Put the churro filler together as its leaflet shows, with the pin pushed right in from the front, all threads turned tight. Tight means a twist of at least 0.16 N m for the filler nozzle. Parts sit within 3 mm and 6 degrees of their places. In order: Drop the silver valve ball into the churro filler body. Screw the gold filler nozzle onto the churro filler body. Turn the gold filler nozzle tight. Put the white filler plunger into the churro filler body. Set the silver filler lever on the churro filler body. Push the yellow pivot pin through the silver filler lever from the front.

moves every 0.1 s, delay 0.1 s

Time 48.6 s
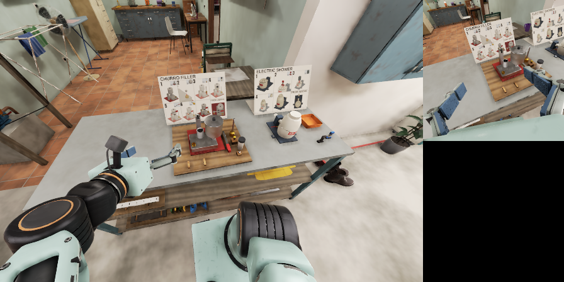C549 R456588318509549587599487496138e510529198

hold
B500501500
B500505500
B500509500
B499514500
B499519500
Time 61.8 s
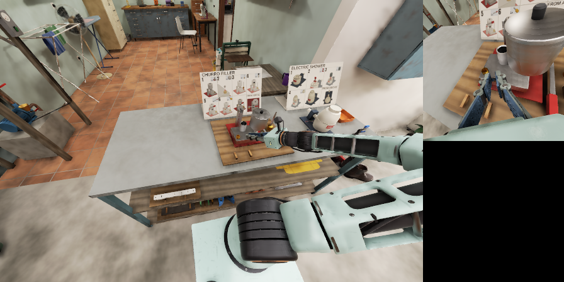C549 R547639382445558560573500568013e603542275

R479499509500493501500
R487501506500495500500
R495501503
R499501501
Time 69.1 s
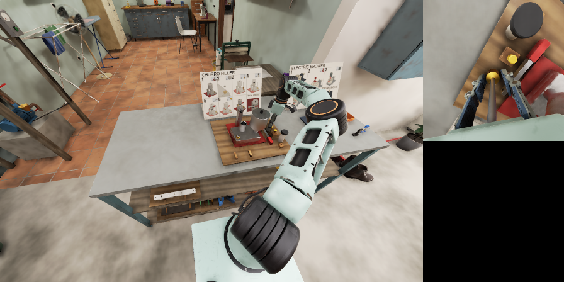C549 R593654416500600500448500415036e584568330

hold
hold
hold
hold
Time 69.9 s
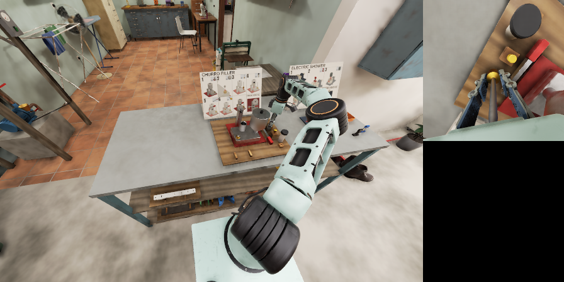C549 R593651416500600500449500414031e584567329

R501463490500481500500
R501463481500474500500
R499466473499469501500
R497471464499465501500
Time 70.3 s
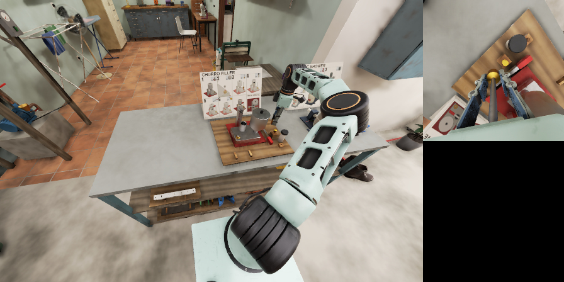C549 R593635408501600500484501401031e588556320

R494476457499463501500e517471458
R489482451499462500500
R483487451499462501500
R477492453499461501500
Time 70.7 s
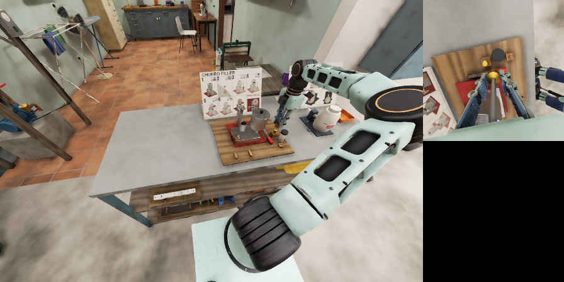C549 R588627388501600501540501408031e595544301

R472495458498461501500
R466499466498463501500
R461502475499465501500
R457504485499465501500
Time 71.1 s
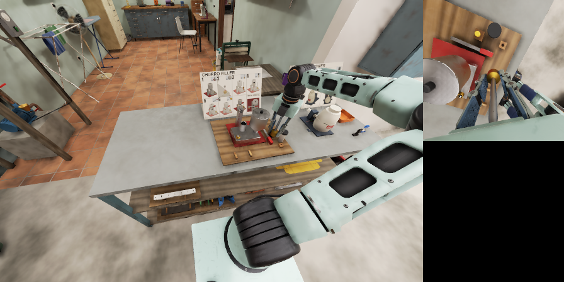C549 R574626373501600501583500444031e598540289

R455505495499465501500
R453507506499464501500
R451508515499463500500
R453510523500463500500
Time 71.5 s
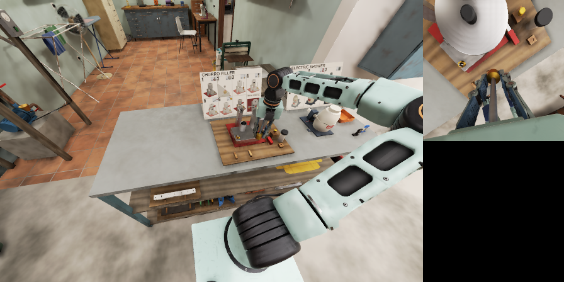C549 R554629374501600500600499496031e596544299

R458511527500463501500
R467513526500466501500
R475514522501473501500
R484513514501483501500
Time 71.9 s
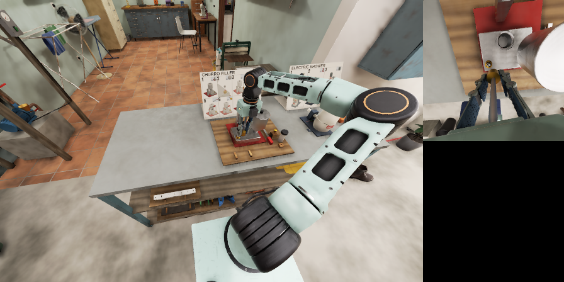C549 R539634385500600499590501545031e591553316

R493511507501492500500
R498506503
R500502501
hold
